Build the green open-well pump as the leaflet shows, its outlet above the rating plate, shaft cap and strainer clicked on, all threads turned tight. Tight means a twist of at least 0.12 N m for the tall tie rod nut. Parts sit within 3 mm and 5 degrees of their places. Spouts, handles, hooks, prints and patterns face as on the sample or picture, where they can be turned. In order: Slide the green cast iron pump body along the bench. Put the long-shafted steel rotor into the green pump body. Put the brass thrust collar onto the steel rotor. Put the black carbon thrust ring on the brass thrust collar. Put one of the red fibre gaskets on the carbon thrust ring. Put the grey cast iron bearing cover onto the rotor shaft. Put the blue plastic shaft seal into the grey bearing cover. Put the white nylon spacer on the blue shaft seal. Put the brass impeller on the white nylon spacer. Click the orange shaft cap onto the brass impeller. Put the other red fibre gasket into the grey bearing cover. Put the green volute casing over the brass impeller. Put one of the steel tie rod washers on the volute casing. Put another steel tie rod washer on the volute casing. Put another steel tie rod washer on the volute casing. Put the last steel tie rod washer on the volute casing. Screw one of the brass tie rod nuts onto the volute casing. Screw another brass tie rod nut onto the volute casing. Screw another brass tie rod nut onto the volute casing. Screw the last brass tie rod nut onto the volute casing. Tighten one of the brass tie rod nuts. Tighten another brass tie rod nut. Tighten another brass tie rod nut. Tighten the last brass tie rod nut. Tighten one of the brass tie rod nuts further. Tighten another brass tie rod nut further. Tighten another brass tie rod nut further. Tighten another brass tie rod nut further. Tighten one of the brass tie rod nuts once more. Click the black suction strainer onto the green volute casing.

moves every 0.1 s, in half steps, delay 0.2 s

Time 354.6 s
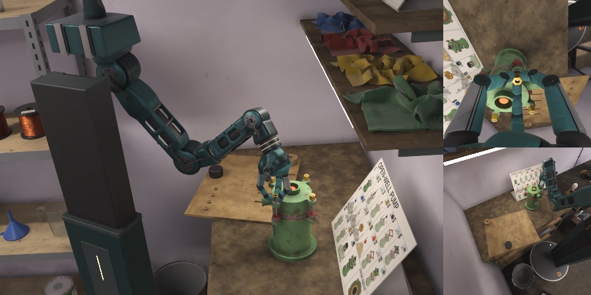C528 R522702540500600498436501577011t500487652i512507652m488507652e458680571

R500506500500500500500
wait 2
R500504500t500505498i494496497m506496497
R500502500503500500500t500501500i499500500m501500500
Rt500499500i501500500m499500500
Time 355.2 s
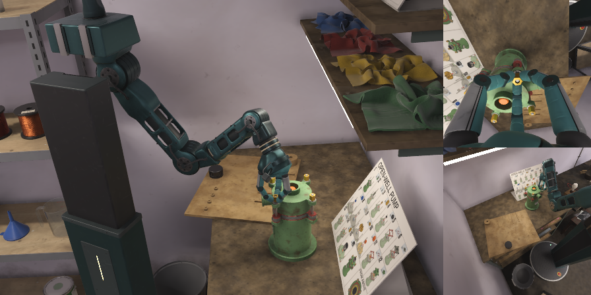C528 R522702540500600498436501577011t500487652i512507652m488507652e458680571

Rt500498500i501501500m499501500
R499498501500504500500t500498499i501501499m498501499
R499494499500508500500t500497500i502501500m498501500
R497492494500508500500t500492500i507504500m493504500
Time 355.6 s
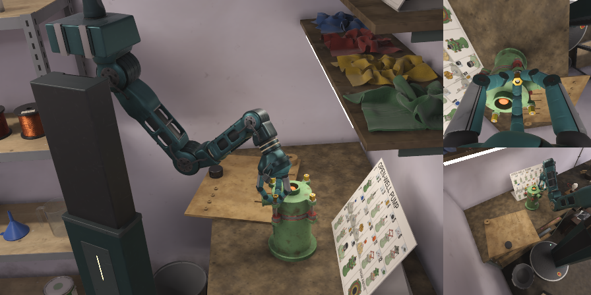C528 R522702540500600500436500577015t500485652i514508652m486508652e458680570

R494496489500508500500t500486501i512507501m488507501
R490498482500510500500t500483500i515509500m485509500
R489498477500510500500t500482500i516509500m484509500
R487498476500510500500t500482500i516509500m484509500
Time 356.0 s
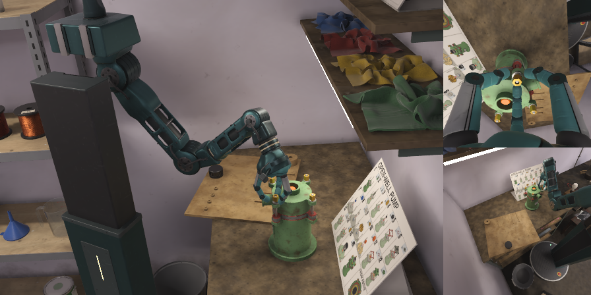C528 R522701538500600500441501581036t500473652i523513652m477513652e459680570

R484500476500510500500t500482500i516509500m484509500
R484504476500510500500t500483500i516510500m484509500
R486508475500508500500t500484500i515509500m485509500
R496508462
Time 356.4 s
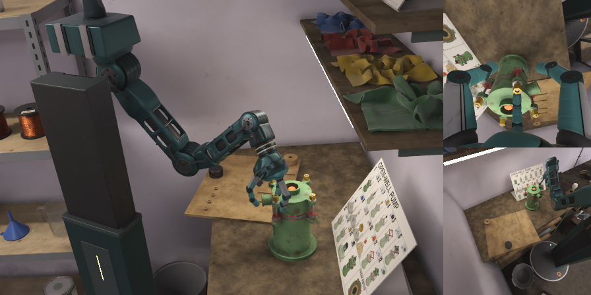C528 R519701533500600500447500585082t500450652i542524653m458524653e458680568

R504506450500502500500
R494502455
R477500472
R463500500
